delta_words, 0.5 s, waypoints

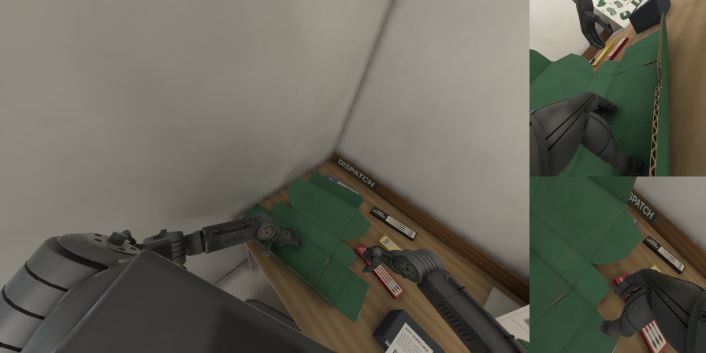R 354 670 172, -38 91 -18, 47 36 81, 46, tips 12 10 105, 18 69 105, 4 69 105, -10 69 102, -23 71 92. L 94 746 255, 3 100 -2, -100 3 -6, 81, tips 13 8 102, 18 -89 104, 3 -90 105, -11 -90 102, -24 -88 86. Base. Head 24 49. Camera 759, 0 76 65, 100 0 0

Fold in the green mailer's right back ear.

R right 3 down 4 near 9 tipnear 1 ccw 1 tipleft 1t500500500r500500500l500501500 L left 2 down 6 near 1 tipleft 1 close 10t498498500m501509502 B500500500
